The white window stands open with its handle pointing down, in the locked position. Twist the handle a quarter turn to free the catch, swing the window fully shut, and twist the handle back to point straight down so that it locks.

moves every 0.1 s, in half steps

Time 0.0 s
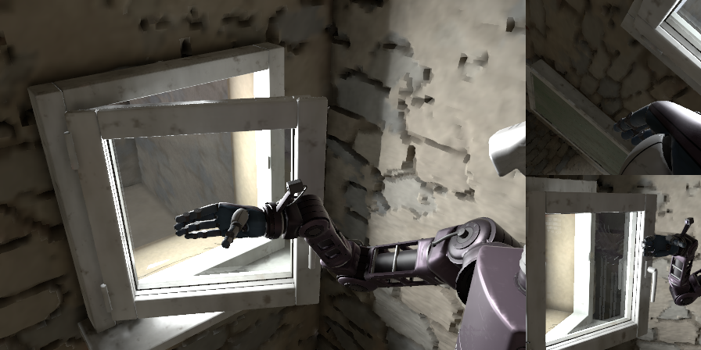C528 R476612407443492418418496558081t513490603i518589604m503590605r489590602l476588586e552671453

R501500497
Rt506503501i500503499m500501500
Rt531522501i501508497m500508499r500503499
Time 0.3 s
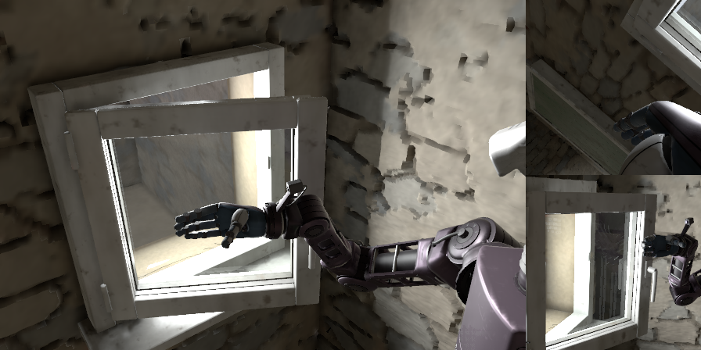C528 R476612407443492418418496558081t514490604i518590604m503590605r489590602l476588586e552671453

Rt548548489i503520488m500521494r499511496l498504498
Rt541569472i504526481m500528489r497523487l495508494
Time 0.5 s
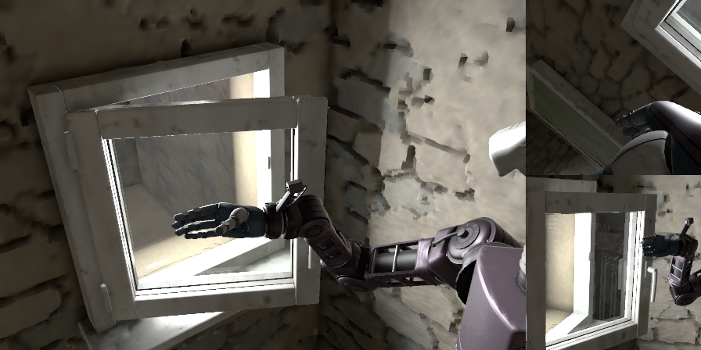C528 R476612407443492418418496558076t544510604i519597601m503600604r489594601l476589585e552671453

R501498496t508573461i504523481m500524486r496525483l492513489
Rt488551470i502513487m500517487l492512488
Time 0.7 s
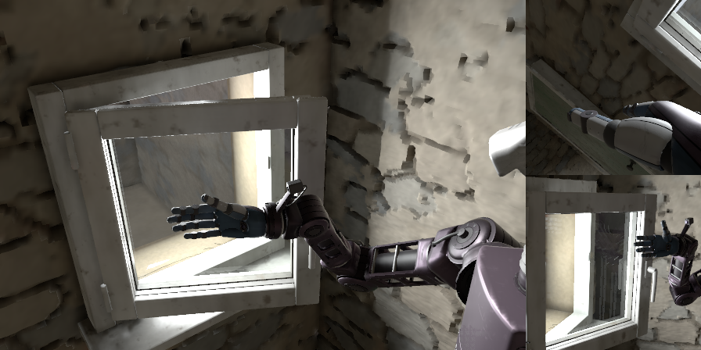C528 R476612407443492418418496558045t566559579i521613589m503619595r487612591l472595581e552671453

Rt483526484i501505495m501508493r498509492l495505494
Rt491509495i500500499m501503498l498502498
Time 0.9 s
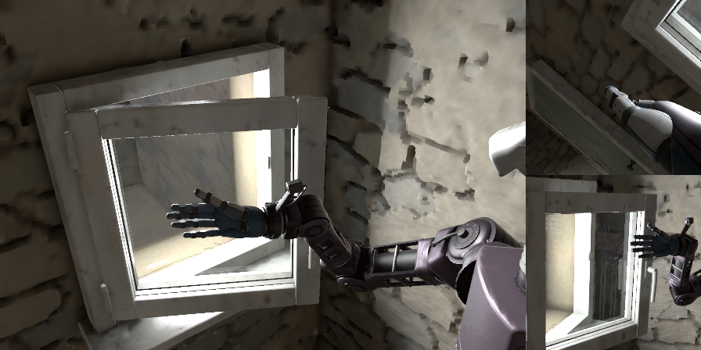C528 R476612406443492418418496558027t553583565i522617586m503626588r485619584l468600576e552671453

Rt496502499i499485508m500490507r500498502
Rt501498501i498465510m500470513r502481512l501493504
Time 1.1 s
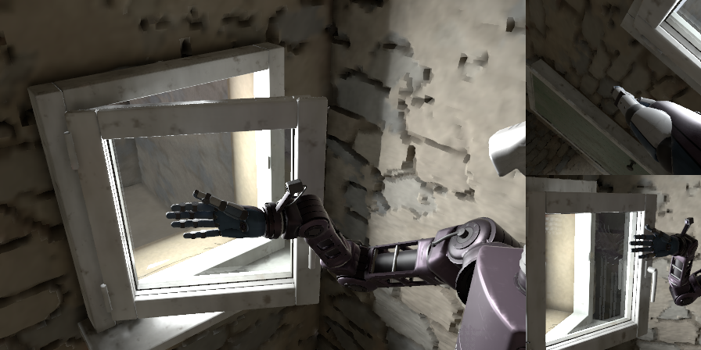C528 R476612406443492418418496558021t550585564i522613589m504624591r485620584l467600576e552671453

Rt502497503i498458501m500454507r503460512l504476508
Rt504496503i499469494m500458497r503458504l505464503
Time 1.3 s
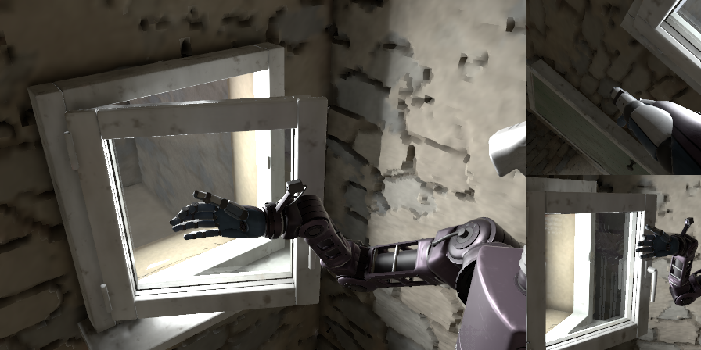C528 R476612406443492418418496558000t551583565i520583595m504595601r487599595l469589582e552671453

Rr502468495l504470496
Ri500495497r501485495
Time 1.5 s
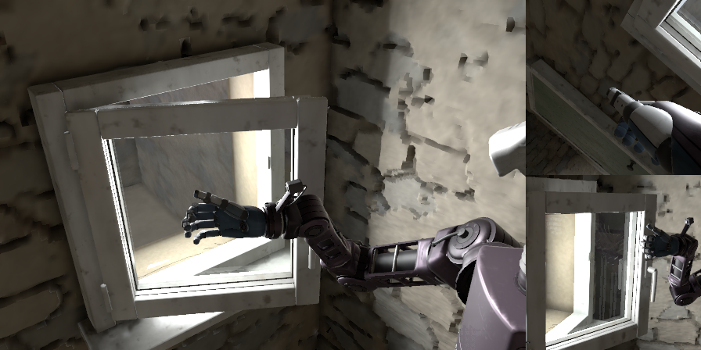C528 R476612406443492418418496558000t553581567i520569589m504573595r489573593l473564581e552671453

Rt501499500m500498498r500494497
Rr500497498l501497498
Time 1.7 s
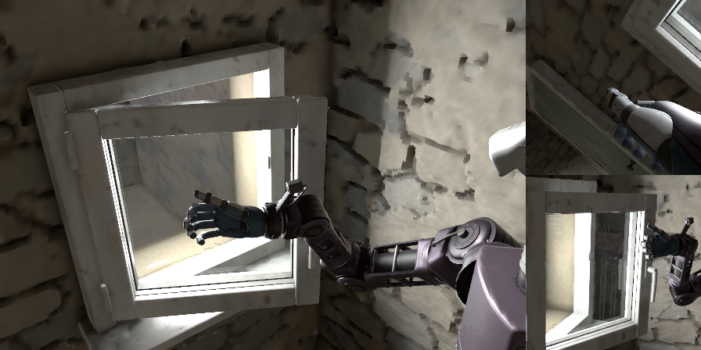C528 R476612406443492418418496558000t553581567i520568588m504571594r489568591l473560578e552671453

R503494497
R503480497r500499499e501480502
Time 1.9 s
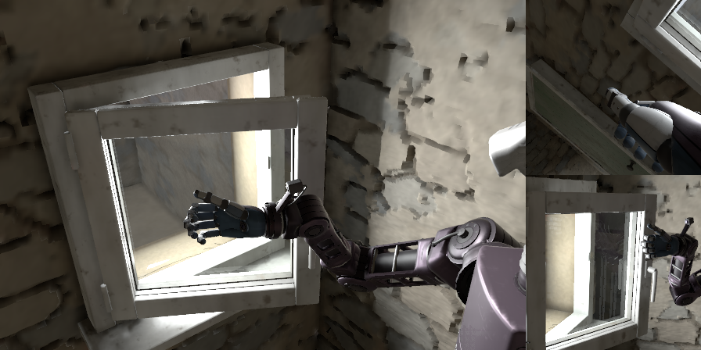C528 R476612406443492418418496558000t554580567i520568588m504571593r489566589l474558577e552671453

R501462497e501464502
R501452497e503454501
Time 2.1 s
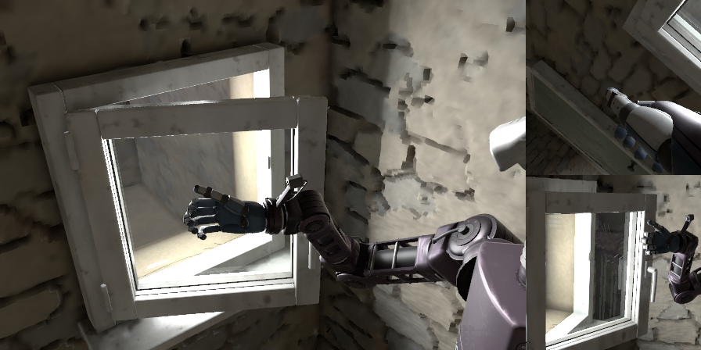C528 R476608407443492418418496558000t554580567i520568588m504571593r489566589l474557577e552668453

R501458496e504458501
R502474495e504472501
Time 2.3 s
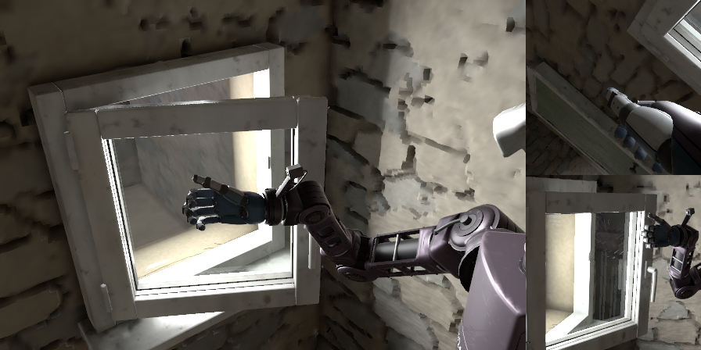C528 R476605407443492418418496558000t554580567i520568588m504571593r489566589l474557577e552663453

hold
hold
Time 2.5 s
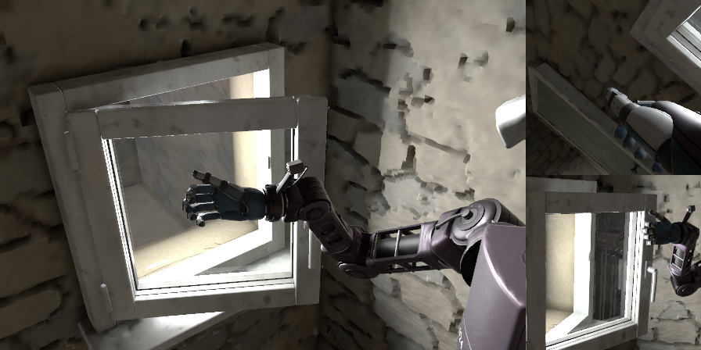C528 R477603406443492418418496558000t554580567i520568588m504571593r489566589l474557577e552662453

hold
hold
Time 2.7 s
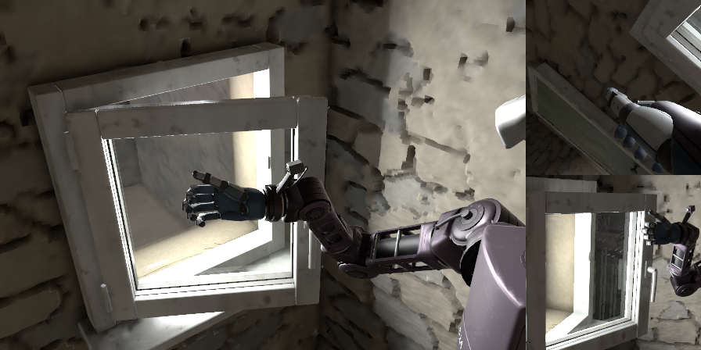C528 R477603406443492418418496558000t554580567i520568588m504571593r489566589l474557577e552662453

R501498497
R501500497502500499500
R503512503509504501500
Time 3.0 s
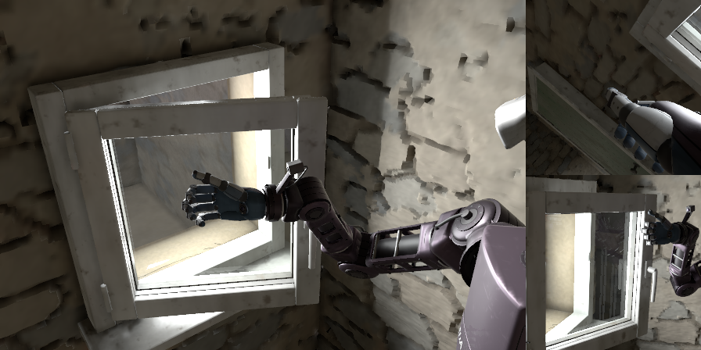C528 R476603407443492418418496558000t554580567i520568588m504571593r489566589l474557577e552662454

R505530509518508502500
R508546516528512501500
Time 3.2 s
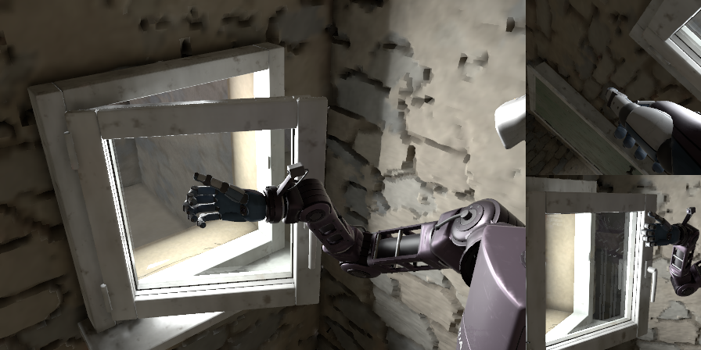C528 R477606408441496420420492559000t554580567i520568588m504571593r489566589l474557577e554663455

R508554523534516501500
R508560525537518502500
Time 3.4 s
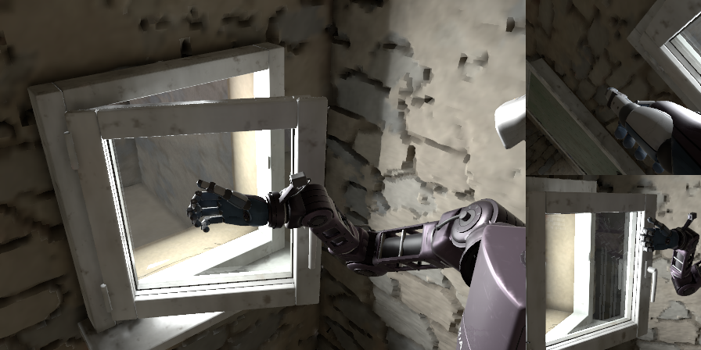C528 R477611410437505423423485562000t554580567i520568588m504571593r489566589l474557577e558663457

R508560525539516502500
R508560525539516502500
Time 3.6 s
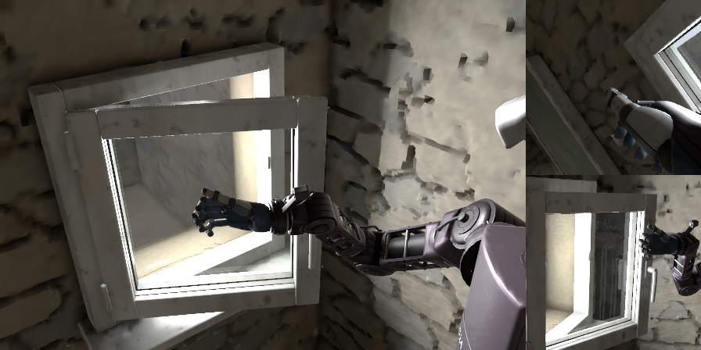C528 R478617413432513428427477564000t554580567i520568588m504571593r489566589l474557577e563665459

R509558526538516500500
R510558524538516500500
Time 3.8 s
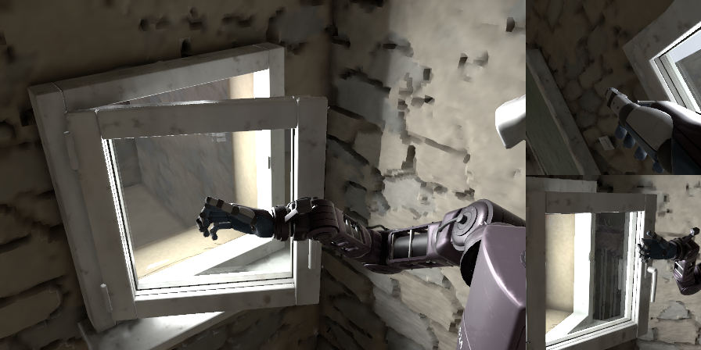C528 R478623416429522434430468564000t554580567i520568588m504571593r489566589l474557577e568666460

R510556524538516500500e544500517
R510556522537516498500
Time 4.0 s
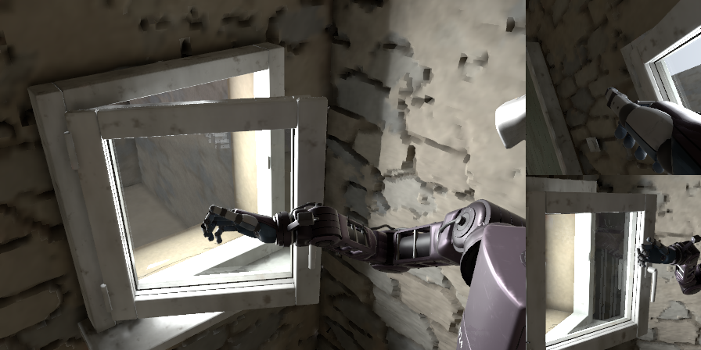C528 R479629419425530441434460564000t554580567i520568588m504571593r489566589l474557577e572666462

R510554522539516497500
R510552522539516497500
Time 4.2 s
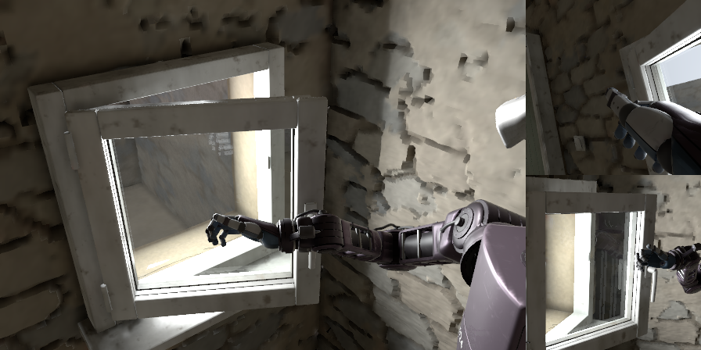C528 R480635422423538450437453561000t554580567i520568588m504571593r489566589l474557577e575666463

R510552522539516497500
R512552521537516496500
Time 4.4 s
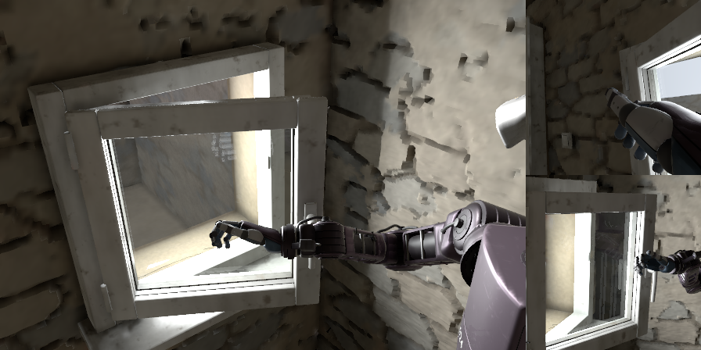C528 R481640425420545459440445558000t554580567i520568588m504571593r489566589l474557577e578667463

R513548521537516496500
R513546521539516495500
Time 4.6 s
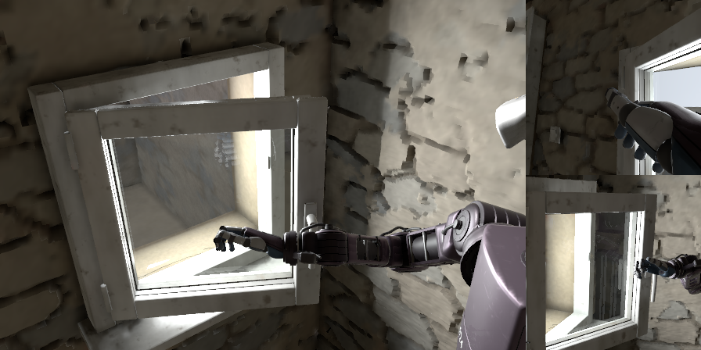C528 R482645427419550470442439554000t554580567i520568588m504571593r489566589l474557577e581668463

R515544518538514493500
R515546518537516491500e523498505
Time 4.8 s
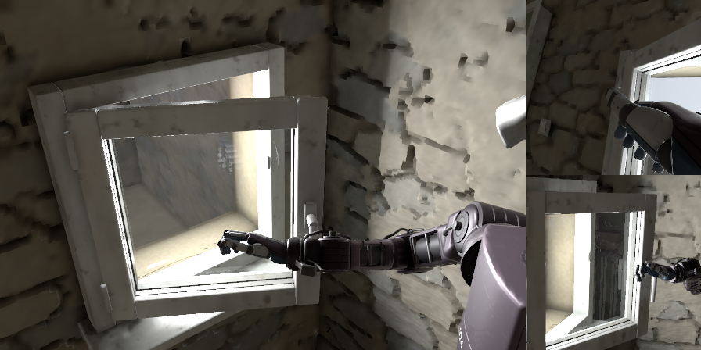C528 R484650430419555480443434549000t554580567i520568588m504571593r489566589l474557577e584668463

R517544518537516491500e520500504
R518542517538516493500e519502500
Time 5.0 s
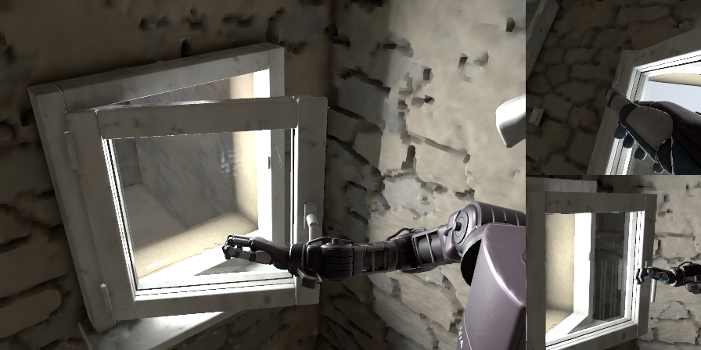C528 R485654432420559492444430543000t554580567i520568588m504571593r489566589l474557577e586668463

R520540514537516491500
R522536514537516491500
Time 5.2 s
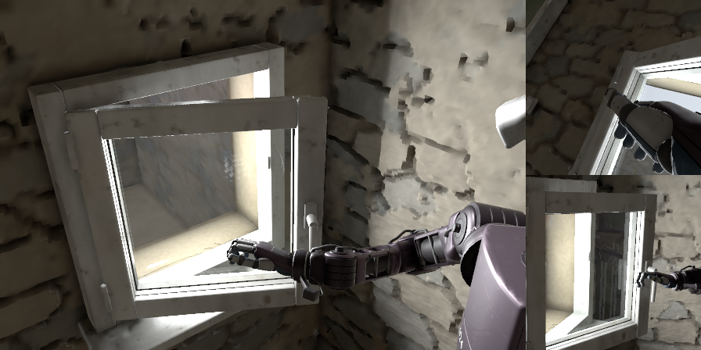C528 R487658434421561504444426537000t554580567i520568588m504571593r489566589l474557577e587669463

R522534514537514490500
R524534513538514489500
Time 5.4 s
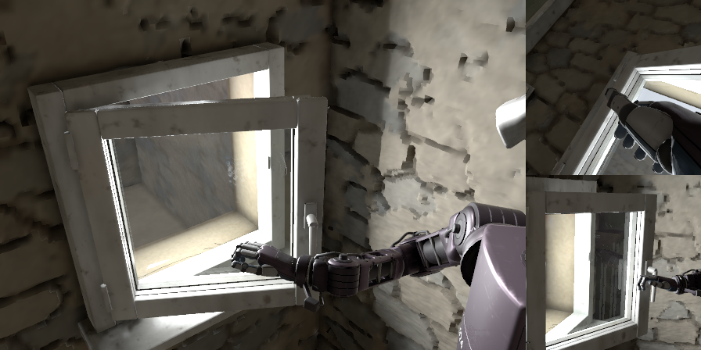C528 R490662436424563515443423530000t554580567i520568588m504571593r489566589l474557577e589670462

R525532512538514489500
R527530512536514488500
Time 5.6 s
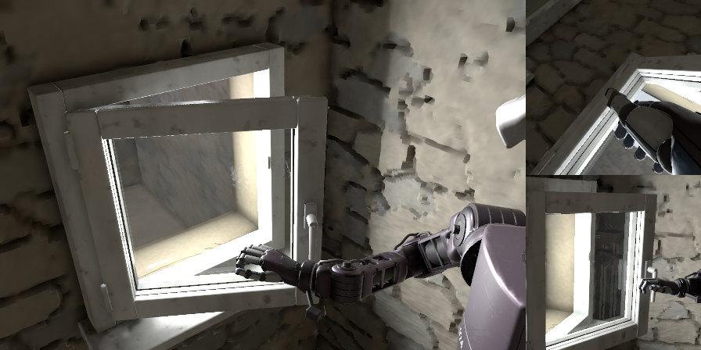C528 R492665438427563527442422523000t554580567i520568588m504571593r489566589l474557577e591670462

R527528512536514488500
R527526512536514488500
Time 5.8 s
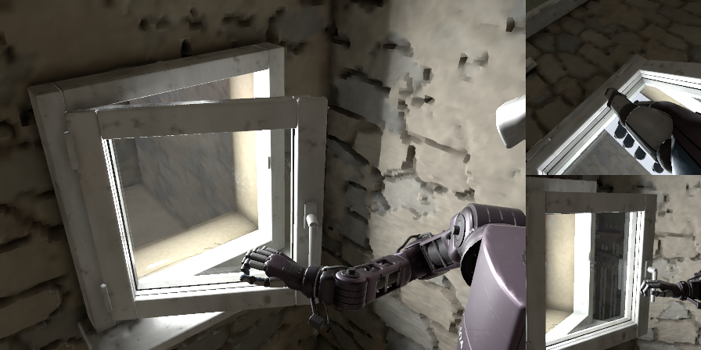C528 R495668440431562538439422516000t554580567i520568588m504571593r489566589l474557577e592671461

R527526510537512485500e522516484
R527524510537512483500e529526473
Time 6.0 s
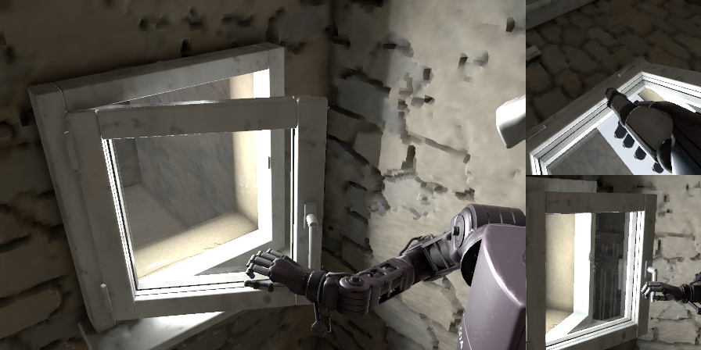C528 R498670442435559548437423509000t554580567i520568588m504571593r489566589l474557577e594672460

R527524510537512483500e534530465
R527520510537512483500e533524467
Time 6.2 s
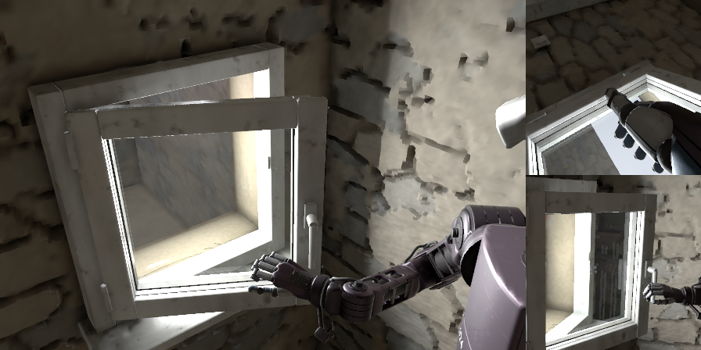C528 R501673443441556558432426503000t554580567i520568588m504571593r489566589l474557577e597675457

R527520510537510483500e532520470
R527518512536510481500e530516475
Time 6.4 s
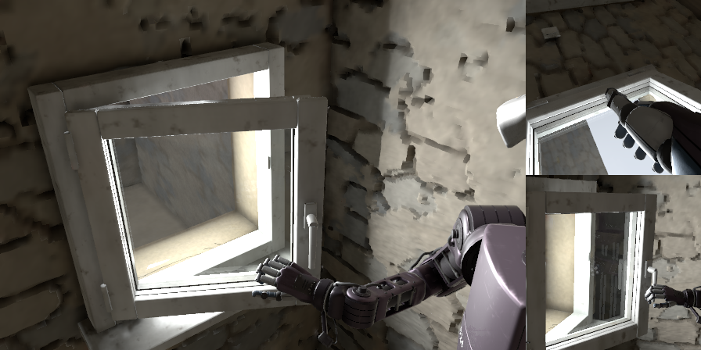C528 R504674445446552566428430496000t554580567i520568588m504571593r489566589l474557577e600677454

R527516512534510482500e528516476
R527512512533510480500e526512476
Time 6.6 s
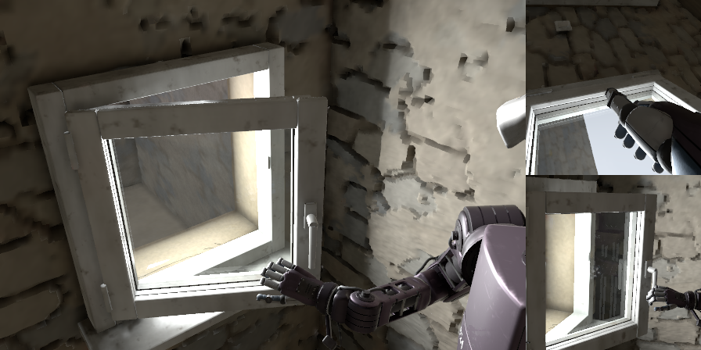C528 R507676446452547574424436491000t554580567i520568588m504571593r489566589l474557577e603678451

R527512510535510478500e522508484
R527510510535510478500e521506487
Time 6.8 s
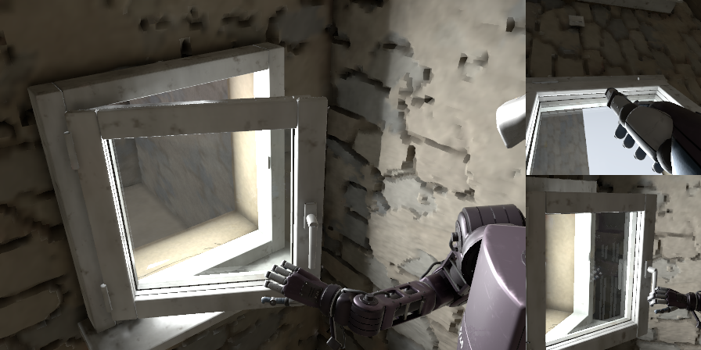C528 R510677448457541581419443486000t554580567i520568588m504571593r489566589l474557577e605679449

R527510510533510478500e523508481
R527506512532510476500e526510476
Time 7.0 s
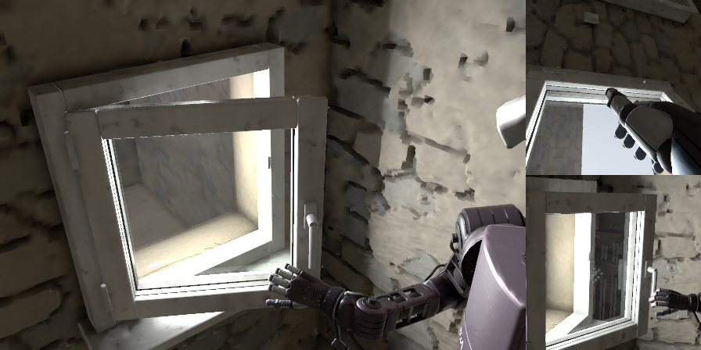C528 R512678449463535586415451483000t554580567i520568588m504571593r489566589l474557577e607680448

R529504511532512476500e526510472
R530502513531512474500e528512465
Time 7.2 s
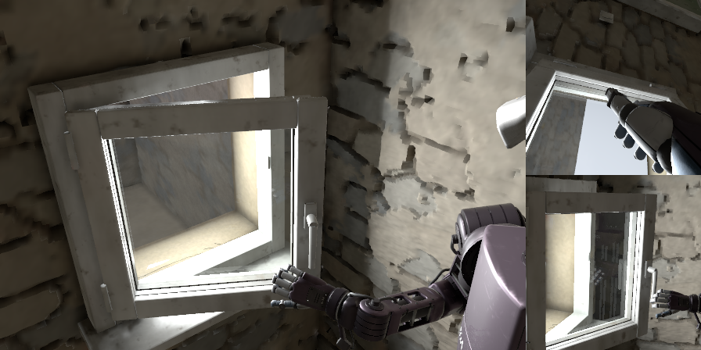C528 R515678451469528591410460481000t554580567i520568588m504571593r489566589l474557577e610681445

R532502512530512475500e528510469
R532498512530512475500e525506474
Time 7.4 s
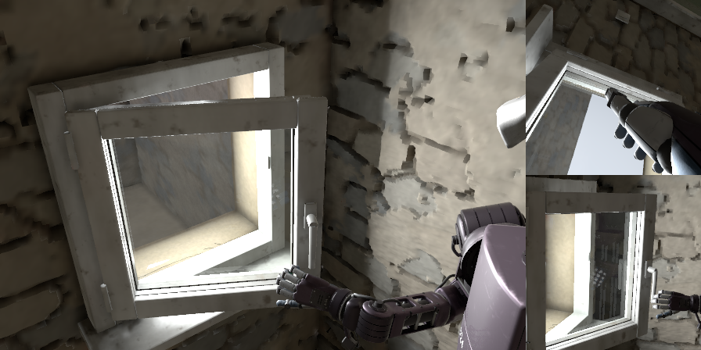C528 R519678452475521594406470482000t554580567i520568588m504571593r489566589l474557577e613682442

R534496512530512475500e525504474
R534494514529512473500e528504471
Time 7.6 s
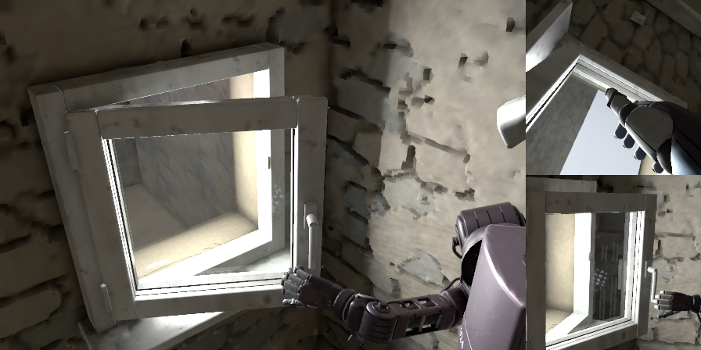C528 R521677454479515596404477482000t554580567i520568588m504571593r489566589l474557577e615682440

R534494512529512473500e526504472
R530492509524512477500e521502482
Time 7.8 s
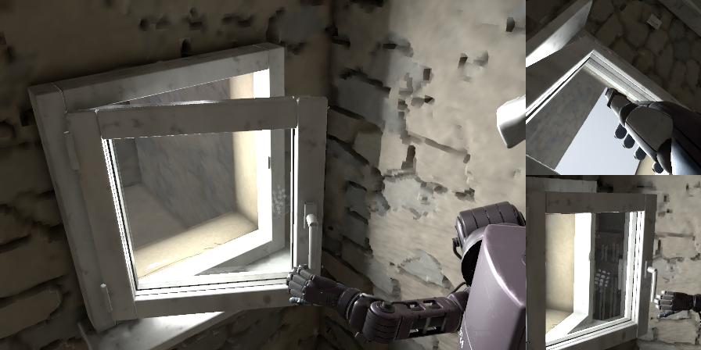C528 R526676455484506599402490485000t554580567i520568588m504571593r489566589l474557577e618683437

R523494507519510481500e515498495
R514494504e509496501
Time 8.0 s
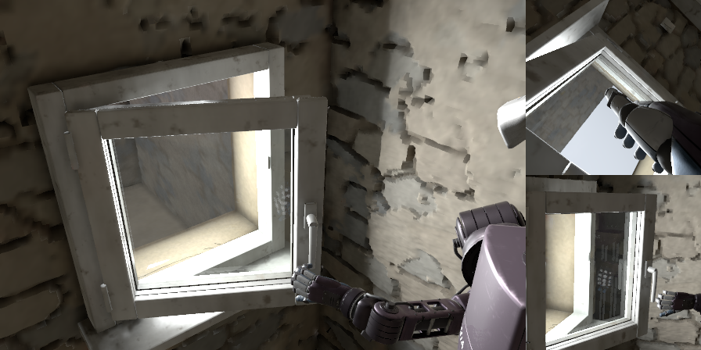C528 R529675456488500599401498488000t554580567i520568588m504571593r489566589l474557577e619683436

R504498501505502496500e505498502
hold
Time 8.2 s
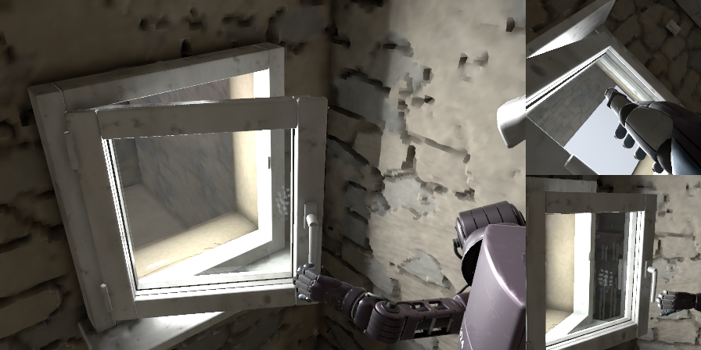C528 R530675457489499599401500489000t554580567i520568588m504571593r489566589l474557577e620682436

hold
hold
hold
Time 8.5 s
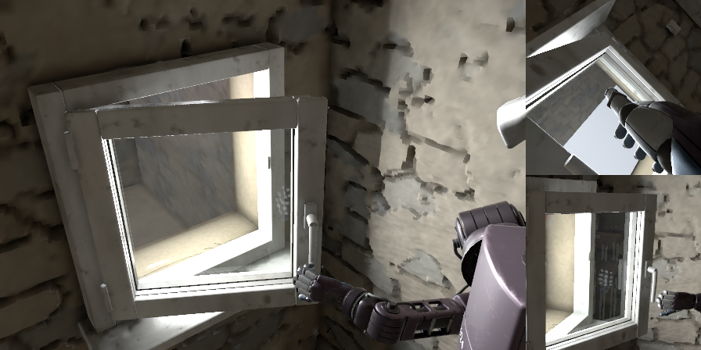C528 R530675457489498599401499489000t554580567i520568588m504571593r489566589l474557577e620682436

hold
R497500497
hold
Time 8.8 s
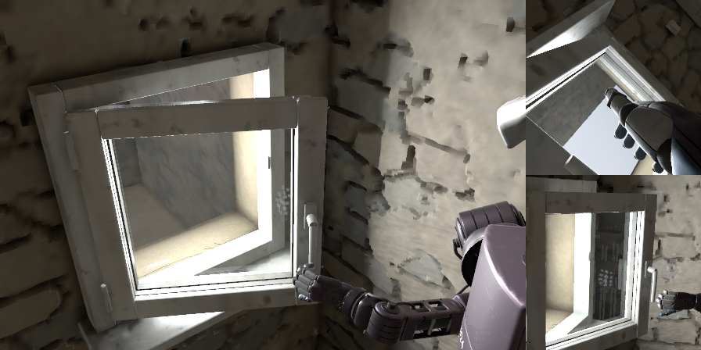C528 R529675457489498599401499489000t554580567i520568588m504571593r489566589l474557577e620683436

hold
hold
R489506517499500498500
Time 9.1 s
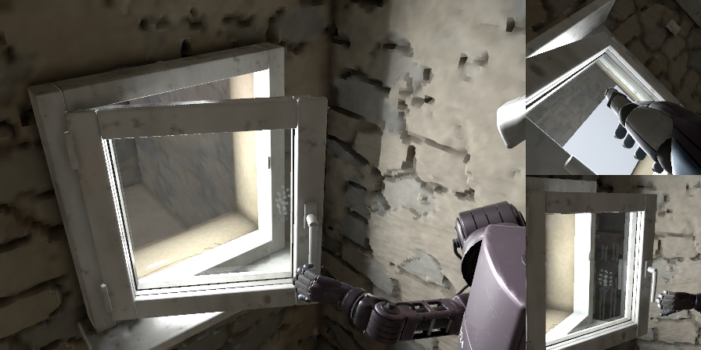C528 R529675456489498599401499489000t554580567i520568588m504571593r489566589l474557577e620683436

R479510539497502499500
R476508561
